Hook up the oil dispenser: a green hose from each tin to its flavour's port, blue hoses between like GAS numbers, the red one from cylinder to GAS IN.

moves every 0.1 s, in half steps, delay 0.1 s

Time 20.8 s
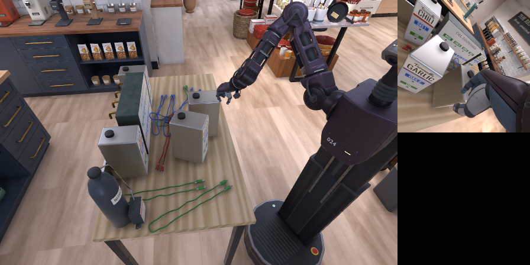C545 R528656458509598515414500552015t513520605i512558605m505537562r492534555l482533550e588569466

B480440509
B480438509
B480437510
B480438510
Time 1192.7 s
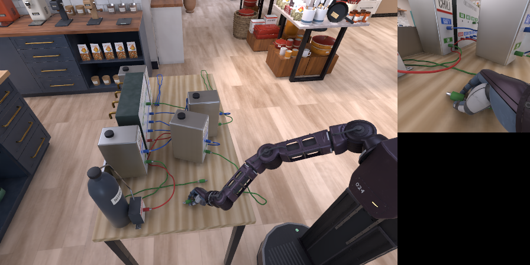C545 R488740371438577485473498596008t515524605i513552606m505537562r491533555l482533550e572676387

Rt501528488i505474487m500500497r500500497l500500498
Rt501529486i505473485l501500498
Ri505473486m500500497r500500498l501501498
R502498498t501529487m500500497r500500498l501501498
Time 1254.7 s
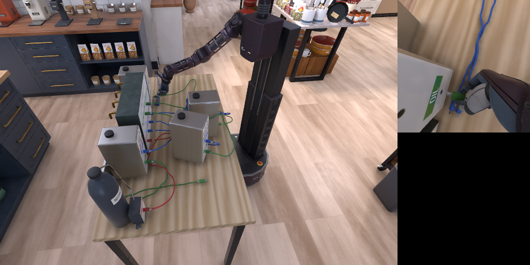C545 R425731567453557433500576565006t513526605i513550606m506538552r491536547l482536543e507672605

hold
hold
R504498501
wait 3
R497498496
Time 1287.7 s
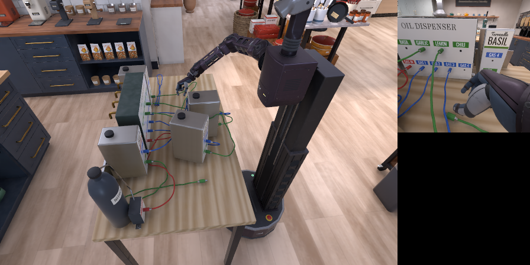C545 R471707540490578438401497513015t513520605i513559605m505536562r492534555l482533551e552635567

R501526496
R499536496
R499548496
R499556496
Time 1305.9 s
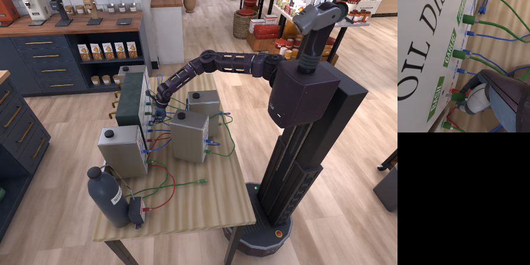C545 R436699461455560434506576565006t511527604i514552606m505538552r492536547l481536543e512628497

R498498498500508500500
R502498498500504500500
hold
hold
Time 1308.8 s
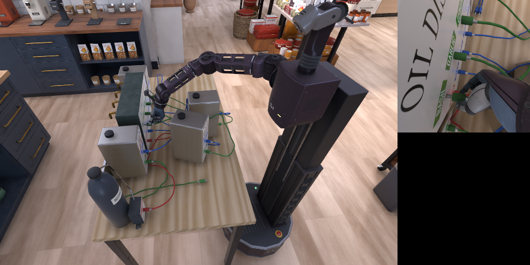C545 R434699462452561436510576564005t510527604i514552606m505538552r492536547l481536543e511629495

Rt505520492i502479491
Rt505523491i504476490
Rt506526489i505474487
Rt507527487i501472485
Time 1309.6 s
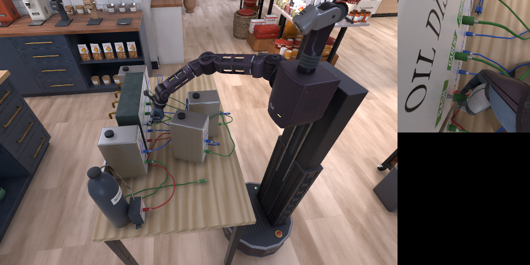C545 R433699461452560436510576564005t508527604i513552606m505538552r492536547l481536543e511629494

hold
hold
hold
hold
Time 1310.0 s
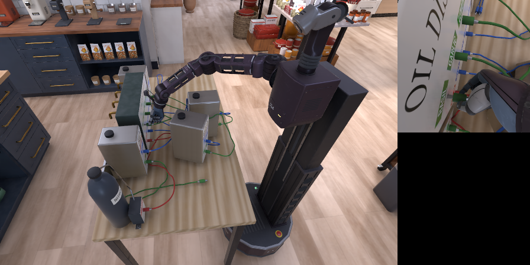C545 R433699461452560436510576564005t508527604i515551606m505538552r492536547l481536543e511629494

hold
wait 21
Rt506514496m500500501
hold
hold
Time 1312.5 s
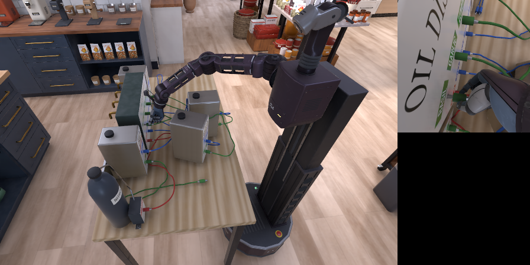C545 R433699461452560436510576564005t509527604i515551606m505538552r492536547l481536543e511629494

hold
Rt505516495i501483493
Rt505515495i501485494
hold
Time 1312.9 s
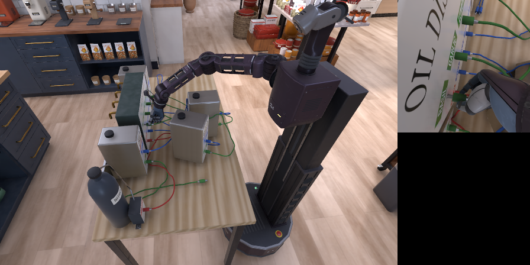C545 R433699461452560436510576564005t509527604i513551606m505538553r492536547l481536543e511629494

hold
R502498500500500498500
R502498500501500496500
R502496498501500496500
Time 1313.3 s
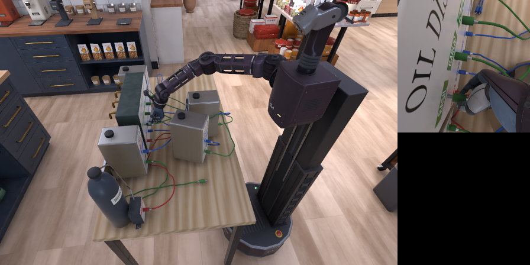C545 R433699462452561436511576564005t509527604i514551605m505538553r492536547l481536543e511629494

R500496498501500496500
R498498498
R497498496
R495498497
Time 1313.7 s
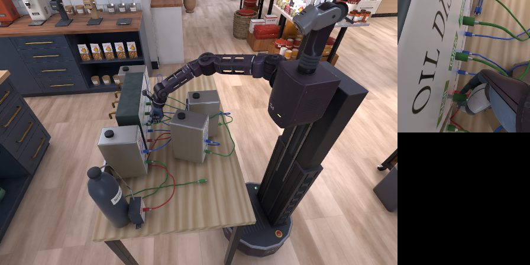C545 R433699462454562437513575565005t509527604i514551605m505538553r492536547l481536543e510629493

R495498497t505516495i502484494
R495500497t506519493i503481492
Rt507522492i504478490
Rt508525490i505475488
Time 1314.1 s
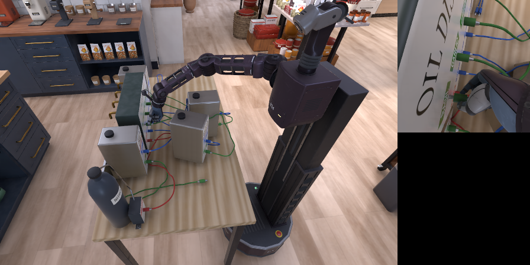C545 R432699462454562437513575565005t507528604i514551605m505538553r492537547l481536543e510630492

Rt509527488i505473486
Rt509530486i506471484
R499496494
R500496492
R498494490t510529487
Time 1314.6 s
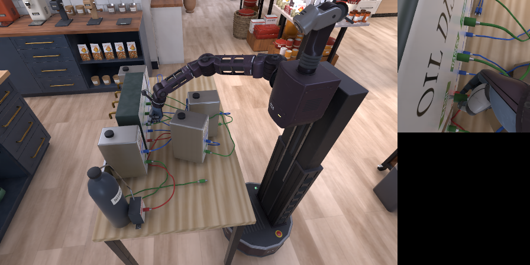C545 R432699462454562437513575565004t507528603i513551605m505538553r492536547l481536543e510630491

R494496491
R490496492
R488496492
R486496492
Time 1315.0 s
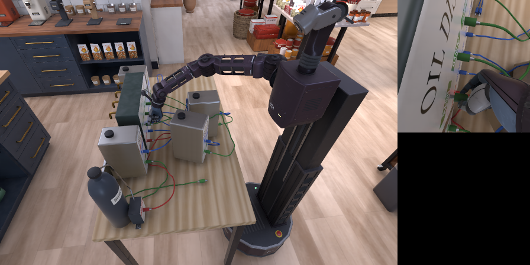C545 R432698461454563437513575565004t507529603i513552605m505538553r492536547l481536543e510630490

hold
hold
hold
R497498494t506514495i503483494
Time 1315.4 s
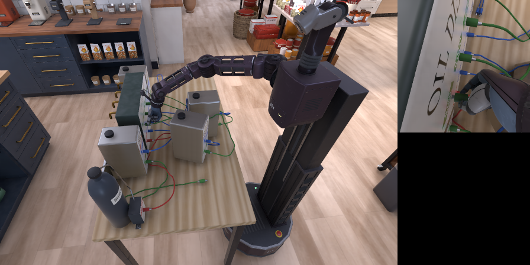C545 R431698461454563437513575565003t506529603i513552605m505538553r492536547l481536543e509631489

R501500496t500499500i500499500
Rt500498500i500502500
R500500498t500496500i499504500
Rt502492500i500507499m500500502r500500501l500500501
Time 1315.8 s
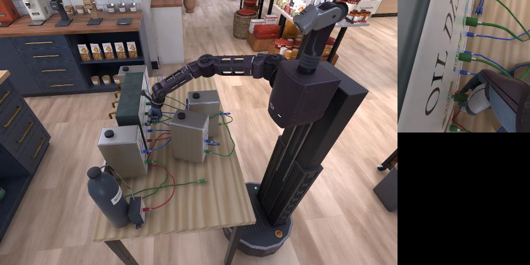C545 R431699461454562437513575565006t506527603i513554606m505538553r492537547l481536543e509630490

Rt505491501i500507500m500499505r500498505l501498504
Rt505494501i500503500m500500505r500499503l500499503
Rt504498501m500500505r500498505l501498504
Rm500499504r500500503l500500502
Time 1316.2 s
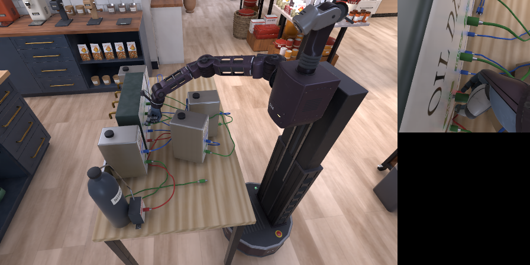C545 R430699461454562437513575565017t510519604i513561606m505538557r492535550l482534546e509631490

Rm500499504
Rt501500500m500500502r500500502l500500501
Rt501500500m500500502l500500501
hold
Rr500500501l500500502
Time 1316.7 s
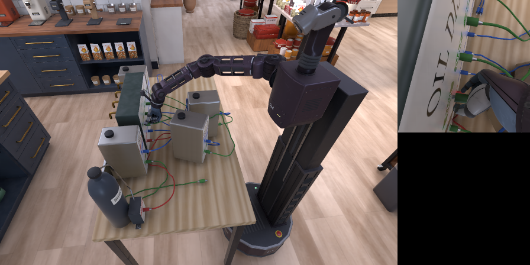C545 R430699461454562437513575565016t512519605i513560606m505537562r492534554l482534549e510631490

hold
Rl501499502
Rr500499501
Rl501499501
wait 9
Rl500501499
hold
hold
hold
hold
hold
R508498498499496504500
R516500501498492511500
R523502504499488515500e516486540
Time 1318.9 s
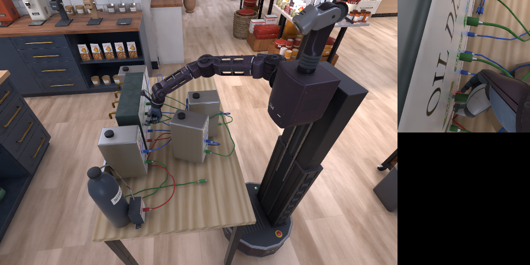C545 R431699461454562436512575565016t512519605i513560606m505537562r492534556l482533550e510630491

R527502503499486518500l500499501e518488543
R525502501499486516500
R522502500498490513500
R514502499498494509500
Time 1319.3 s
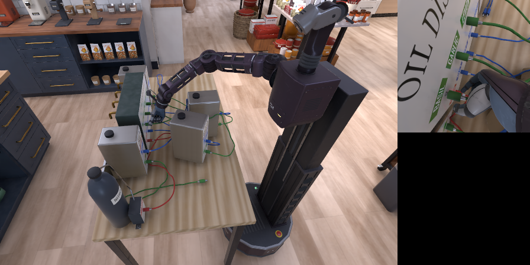C545 R435699462453556432497576565016t512519605i513560606m505537562r492533556l483532550e513628499

hold
Rl499501500
hold
hold
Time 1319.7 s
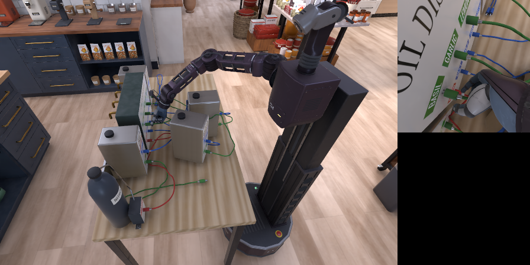C545 R436700462453554430493577564016t512519605i513560606m505537562r492533556l482533550e515629501

hold
hold
hold
hold
hold
Rl501500500
hold
hold
hold
hold
Rl500500501
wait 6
Rt500505500i499495500
hold
Rt500505500i500494500
Rt500505500i501493500
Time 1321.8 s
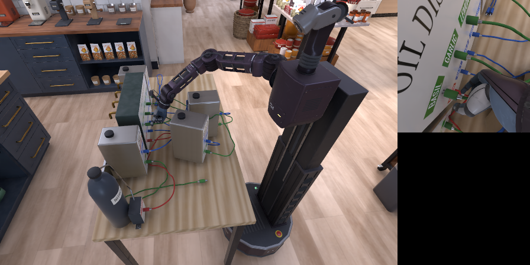C545 R436700462453554430493577564012t513522605i512557606m506537562r492533556l483533550e515629501

Rt500505500i501493500
Rt500505500i501493500
Rt500505500i501493500
Rt500505500i501494500
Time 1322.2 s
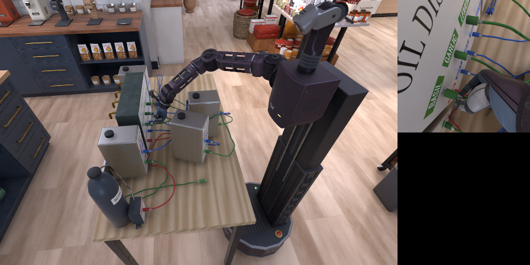C545 R436700462453554430493577564003t513528605i513549606m506537562r492533556l483533550e515629501

Rt500505500i500499499
Rt501505499i501492498
Rt502516494i503480492m500500498r500501498l500500498
Rt503526487i506469485m500500497r500500497
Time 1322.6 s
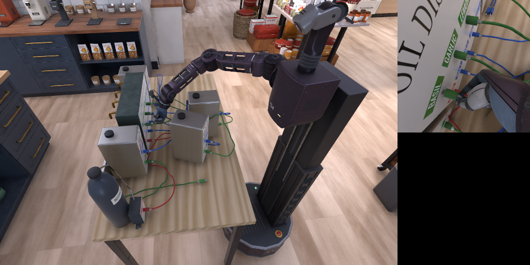C545 R436700462453554430493577564000t512531605i513548606m505537562r492533556l483533550e515629501

R502496500500500500500t504531484i507465480
R500496498t504530484m500500497r500500498l500500498
R497496496m500500497r500500498
R497498496r500500498l501500498
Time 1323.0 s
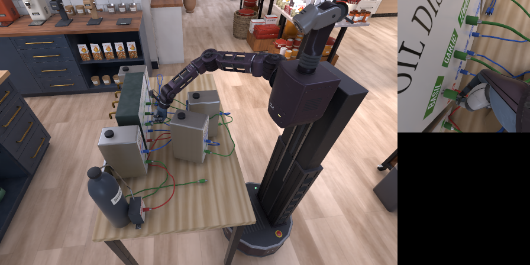C545 R436700462454554430493577564000t513532605i514545606m506537559r492533553l482533548e515629501

Rm500500497r500500498l501501498
hold
Rm500500498r500500498l500500498
Rm500500498r500500498l500500498
R495496497
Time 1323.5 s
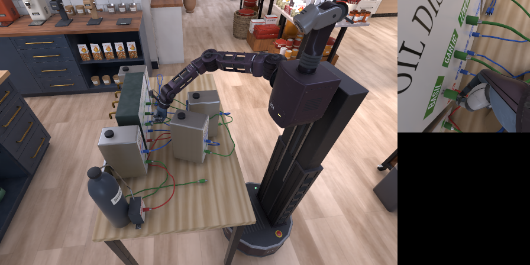C545 R436700462454554430493577564000t513532605i514545606m506537555r492534550l483534545e514629501

R493496493
R490496492m500501498r500501499l500501499
R488496490
R486496492
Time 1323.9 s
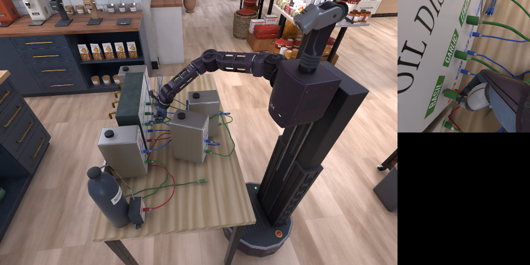C545 R436699462454554430493577564000t513532605i514545606m506537554r492534549l482534544e514629500

R484494493
R482494491r499501499l500501499
R480496492
R478496490
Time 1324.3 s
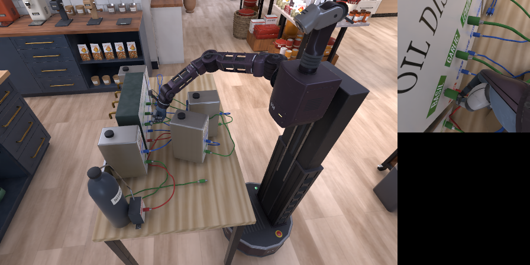C545 R436699461454554430494577564000t512532605i514545606m506538552r492535548l482535543e514629499

R477494488
R477492488
hold
hold
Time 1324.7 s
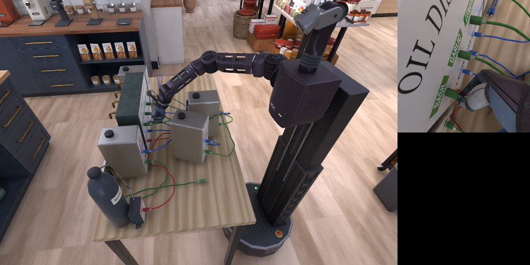C545 R434699461454555430494577564000t512532604i514545606m506538552r491535547l482535542e513630498

R493494493
R501496496
R509498496
R516498499
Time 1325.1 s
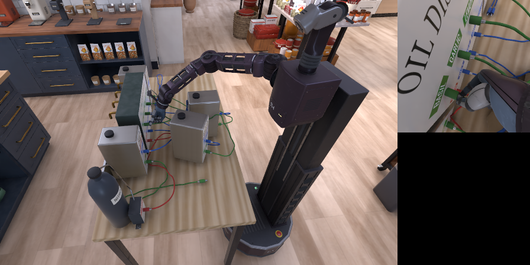C545 R435699461454554430494577564000t512532604i514545606m506538552r491535547l482535542e513629499

R512498498
R506496497r500501500
R500496498
R497496496
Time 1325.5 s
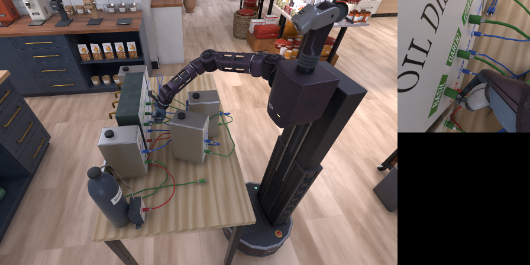C545 R435699461453554430493577564000t512532604i514545606m506538552r491535547l482535542e514629500

Rt503521490i504477488m500499502r500500501l500500501
R502498498t502503497i501497497m500499505r500497503l501499503
Rt501489500i499512499m500499508r500498507l501498506
R504498499t500486500i498514499m500501506l501498504
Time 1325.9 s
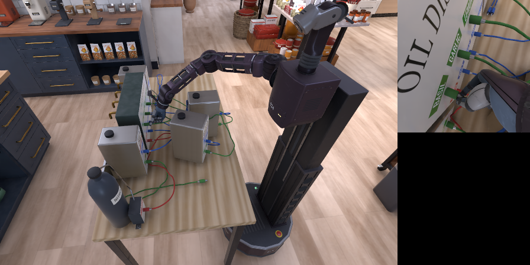C545 R435699461453554430493577564000t512533604i514545606m506537554r491535548l482535543e514629499

R508496500t500485501i499515499m500500504l500499504
Rt500493501i499508500r500500502l500499503
R509496502t500499500i500502500m500500501r500500502l500500504
R509496504i500498501m500499502l500500504
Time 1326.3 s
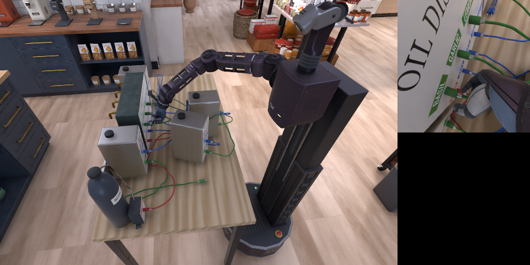C545 R435699461453554430493577564018t513518604i513560604m506537561r491534554l482533548e514629500

R510490510m500500501
R513486516
R516476519
R518468521m500500501
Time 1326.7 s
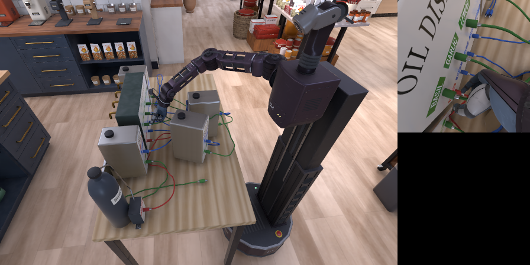C545 R437697463453554430493577564015t513520604i513559605m506537562r491534556l482533552e515628503

R523456522l500500499e521468535
R525446524
R529436523l500500498
R531428523
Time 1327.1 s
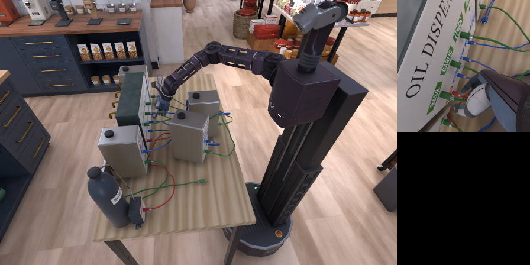C545 R440689468453554430493577564015t513520604i513559605m506537563r491534556l482533552e520622510

R531422523
R530420521
R530426517
R527434513
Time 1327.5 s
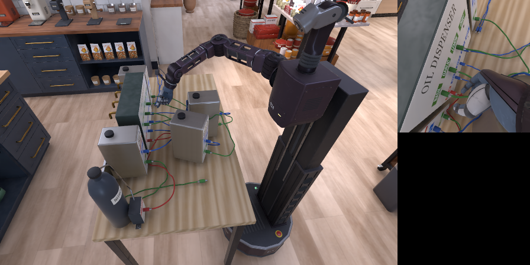C545 R446674473453554430493577564015t513520604i513559605m506537563r491534556l482533550e527616518

R525448512
R520458510
R516470507
R511480504
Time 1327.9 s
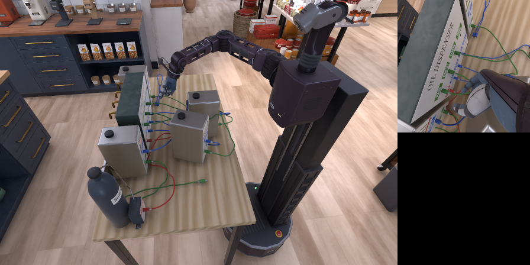C545 R451663476453554430493577564015t513520604i513559605m506537563r491534556l482533550e533614523

R507490503
R504496499
hold
R502498498
hold
